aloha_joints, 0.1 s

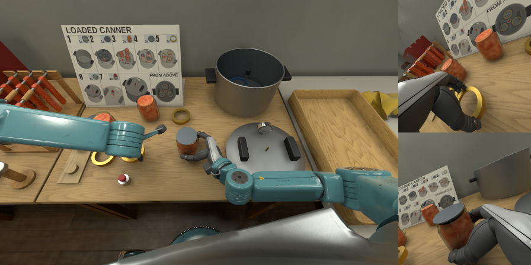R joints 30 38 -78 121 -38 -61 154, 430 -38 833, 47 76 -44, 85 -52 0, 66, tips 15 6 124, 24 86 125, 6 88 125. L joints 98 26 -118 119 50 -94 140, 443 148 845, 0 0 -100, -78 -62 0, 68, tips 15 -6 124, 24 -90 126, 6 -89 125. Torso joints 279. Base. Camera 149 -15 1322, 56 -12 -82, -21 -98 0
[1.702, 0.449, -2.051, 2.083, 0.866, -1.647, 2.446, 0.71, 0.015, -0.006, 0.124, 0.024, -0.090, 0.126, 0.006, -0.089, 0.125, 0.532, 0.668, -1.359, 2.107, -0.671, -1.058, 2.690, 0.69, 0.015, 0.006, 0.124, 0.024, 0.086, 0.125, 0.006, 0.088, 0.125, 0.279, 0.000, 0.000, 0.000]

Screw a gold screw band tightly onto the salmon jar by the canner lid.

[1.740, 0.367, -1.947, 2.075, 0.988, -1.741, 2.460, 0.56, 0.016, -0.033, 0.121, 0.023, -0.076, 0.125, 0.006, -0.075, 0.123, 0.532, 0.669, -1.359, 2.107, -0.671, -1.057, 2.691, 0.54, 0.017, 0.039, 0.120, 0.023, 0.069, 0.124, 0.006, 0.072, 0.123, 0.279, 0.000, 0.000, 0.000]
